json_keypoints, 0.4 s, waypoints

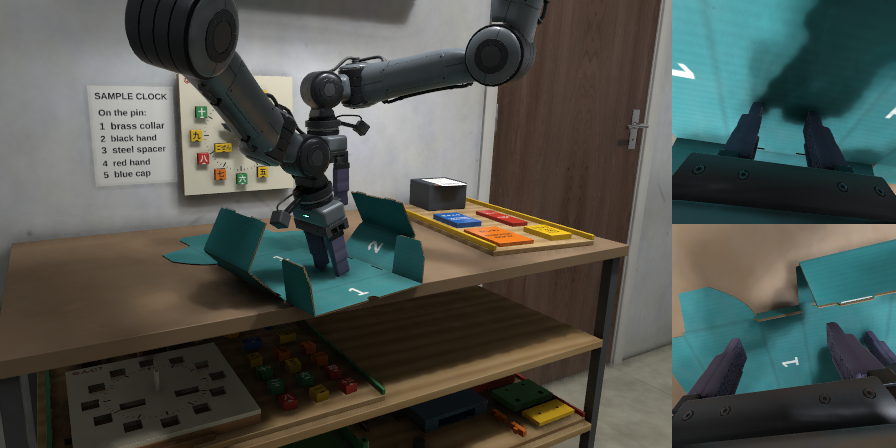R 402 -89 118, 0 -4 -100, -100 -4 1, 92. L 282 -21 18, 2 -29 -96, 100 6 0, 48. Base. Camera -490 515 314, 79 -56 -23, -58 -82 1
{"right": {"points": [402.9, -83.4, 237.6, 458.4, -86.2, 117.3, 346.2, -91.1, 118.0]}, "left": {"points": [279.8, 13.0, 133.0, 315.9, -19.2, 18.0, 248.0, -23.6, 18.1]}, "base": [0.0, 0.0, 0.000]}

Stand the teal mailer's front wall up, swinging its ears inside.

{"right": {"points": [408.2, -97.8, 167.2, 463.6, -99.7, 46.9, 351.6, -107.8, 47.8]}, "left": {"points": [280.0, 12.0, 119.9, 316.2, -21.1, 5.2, 247.8, -25.6, 5.4]}, "base": [0.1, 0.0, 0.000]}
